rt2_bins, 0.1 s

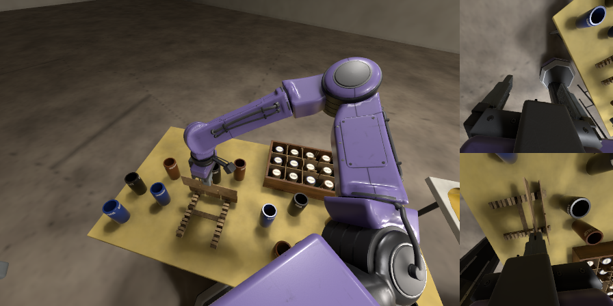R 444 -128 181, 1 1 -100, 70 -72 0, 2. L 379 377 302, 0 0 -100, 0 -100 0, 94. Base. Head -29 49. Camera 119 -37 703, 58 -32 -75, -48 -87 0

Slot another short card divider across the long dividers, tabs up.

0 124 110 131 128 127 115 255 128 128 128 128 128 128 0 128 128 128 128 128
